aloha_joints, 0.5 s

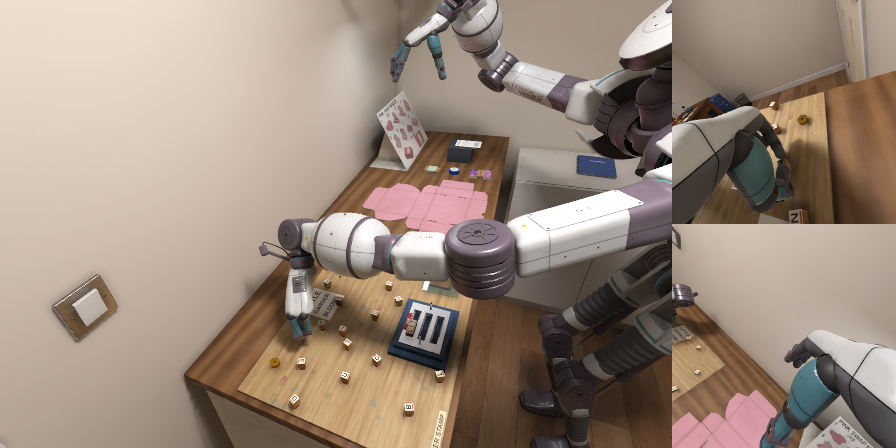R joints 115 60 -47 115 -101 107 -134, 620 -311 1375, 0 0 -100, 100 0 0, 119, tips 21 -14 152, 30 130 154, 6 130 155. L joints 104 23 -93 50 60 -104 131, 900 319 895, 0 0 -100, 26 -97 0, 3, tips 24 -40 133, 27 -72 135, 9 -54 88. Torso joints 474. Base. Camera 642 915 1644, 19 -81 -56, -98 -18 -8
[1.816, 0.409, -1.626, 0.879, 1.052, -1.822, 2.292, 0.03, 0.024, -0.040, 0.133, 0.027, -0.072, 0.135, 0.009, -0.054, 0.088, 2.003, 1.055, -0.819, 2.003, -1.768, 1.859, -2.336, 1.00, 0.021, -0.014, 0.152, 0.030, 0.130, 0.154, 0.006, 0.130, 0.155, 0.474, 0.000, 0.000, 0.000]

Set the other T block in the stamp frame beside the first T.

[1.898, 0.573, -1.658, 1.248, 1.034, -1.840, 2.227, 0.00, 0.025, -0.048, 0.130, 0.029, -0.066, 0.132, 0.009, -0.054, 0.081, 2.004, 1.054, -0.818, 2.004, -1.768, 1.861, -2.334, 1.00, 0.021, -0.014, 0.152, 0.030, 0.130, 0.154, 0.006, 0.130, 0.155, 0.475, 0.000, 0.000, 0.000]
